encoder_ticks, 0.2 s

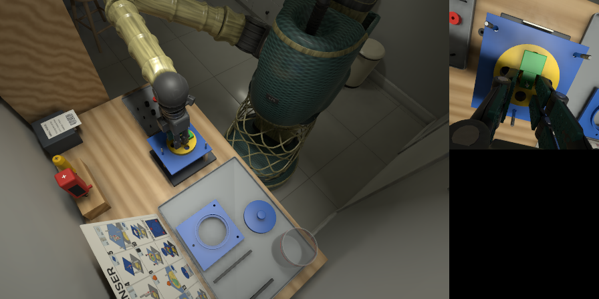R joints 120 45 79 114 113 90 -97, 631 -131 153, 1 1 -100, 26 97 1, 28. Torso joints 473. Camera 916 192 879, -42 -22 -88, -60 80 9
3414,2557,2944,3347,3335,3078,939,28,473

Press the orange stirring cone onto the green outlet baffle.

3414,2557,2944,3347,3336,3078,939,28,473
